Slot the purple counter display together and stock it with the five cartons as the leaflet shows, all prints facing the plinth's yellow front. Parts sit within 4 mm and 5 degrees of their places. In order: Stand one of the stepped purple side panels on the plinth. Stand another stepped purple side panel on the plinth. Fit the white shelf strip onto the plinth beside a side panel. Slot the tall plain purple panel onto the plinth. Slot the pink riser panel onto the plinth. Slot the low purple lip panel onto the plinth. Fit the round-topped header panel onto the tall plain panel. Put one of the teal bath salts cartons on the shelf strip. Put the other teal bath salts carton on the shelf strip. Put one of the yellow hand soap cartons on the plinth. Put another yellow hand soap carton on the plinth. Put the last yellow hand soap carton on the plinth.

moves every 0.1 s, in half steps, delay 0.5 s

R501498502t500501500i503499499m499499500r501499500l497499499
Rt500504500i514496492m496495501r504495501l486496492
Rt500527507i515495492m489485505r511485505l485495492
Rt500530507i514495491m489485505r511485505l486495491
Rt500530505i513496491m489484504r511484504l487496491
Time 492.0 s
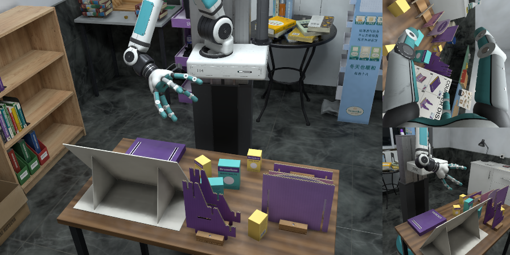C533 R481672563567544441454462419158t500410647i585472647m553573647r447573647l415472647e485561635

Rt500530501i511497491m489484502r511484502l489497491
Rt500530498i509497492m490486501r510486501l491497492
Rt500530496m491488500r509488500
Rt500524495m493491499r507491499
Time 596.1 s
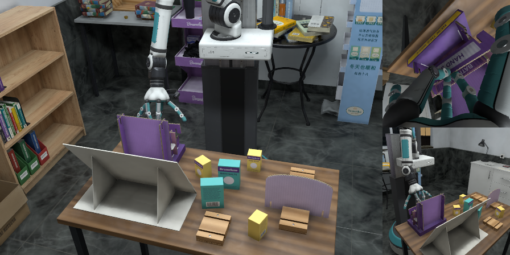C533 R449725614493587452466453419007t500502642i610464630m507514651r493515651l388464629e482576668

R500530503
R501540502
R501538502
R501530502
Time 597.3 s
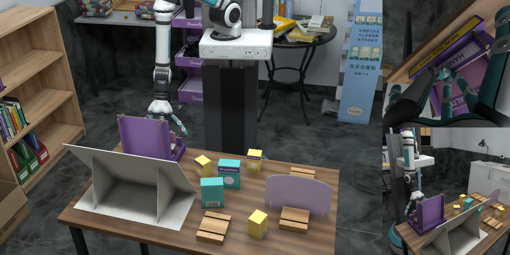C533 R449741614487587453468452418008t500502641i610464630m507514652r493515651l388464629e476587660

Rt500482507m506505501r494505501
Rt500482506m507505500r493504500
Rt500488504m506505500r493505500
Rt500501500m505506500r495506500
Rt500505499m505506500r495506500
Rm505506499r496506499
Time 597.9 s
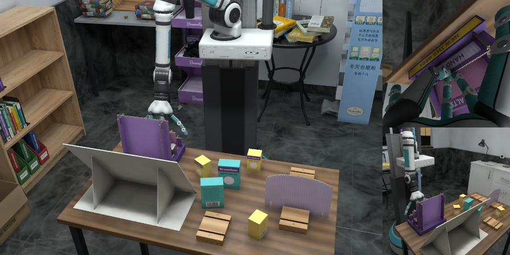C533 R449741614487587453468452418008t500502642i610464630m508515652r492516651l388464629e476587660

Rt500503499m505506499r495506499
Rm505506499r495506499
Rm504506499r495506499
Rm504506498r496506498
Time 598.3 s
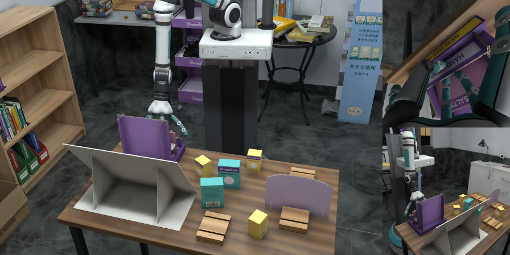C533 R449741614487588453468452418030t500484648i610464630m515521652r484521652l388464629e476587660

Rr498504498
Rm501501498r500501498
Rm499499498r501499498
R502500503
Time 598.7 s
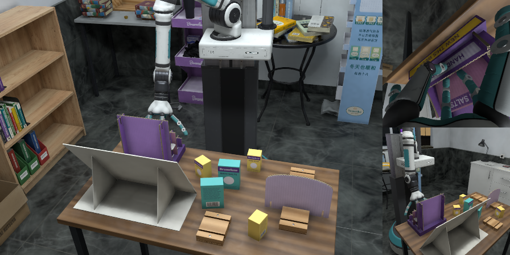C533 R449741614487588453468452418039t500490647i610464630m521529651r479529650l388464629e476587660

R504500502
Rm500500499
hold
hold
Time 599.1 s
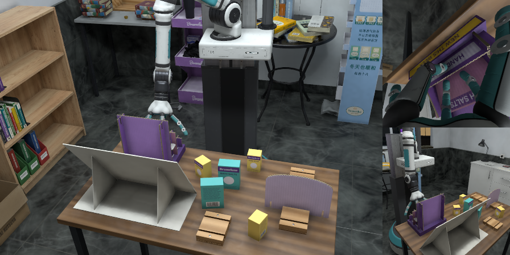C533 R449741614487588453468452418045t500490647i610464630m524533648r476533648l388464629e476587660

R500474503
R501448502
R512422496497500500500
R530410484493500497500
R559414462488500494500
